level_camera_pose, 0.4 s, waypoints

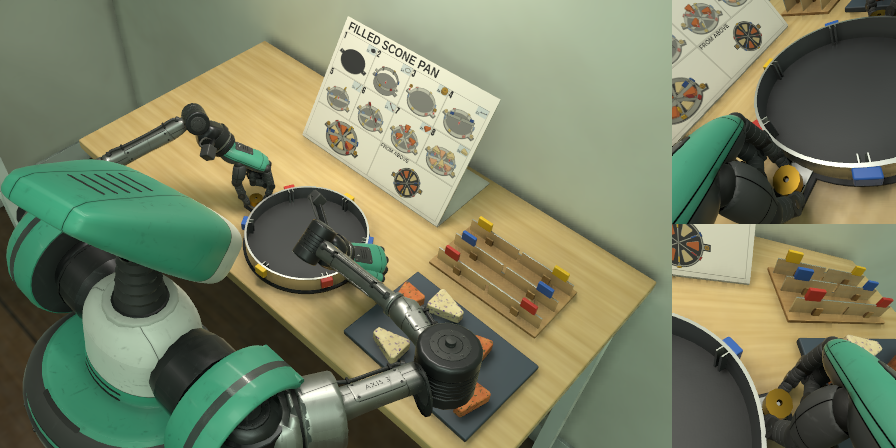R 70 1114 865, -4 97 23, 99 0 16, 13, tips 18 27 124, 15 65 125, 6 44 64, -10 41 57, -22 42 52. L -158 1115 1070, 4 97 -25, -98 -1 -18, 13, tips 16 -27 124, 15 -66 125, 6 -44 63, -10 -42 56, -22 -42 51. Base. Camera 2002, 1 75 67, 100 -1 0
R517779466496597523599500516013t500500500i500500500m500500500r500500500l500500500 L460779517504597475402499482013t500500500i500500500m500500500r500500500l500500500 B500500500

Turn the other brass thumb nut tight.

R517778466496597523598500519011r500501500 L460779517505597476402500479012l500501501
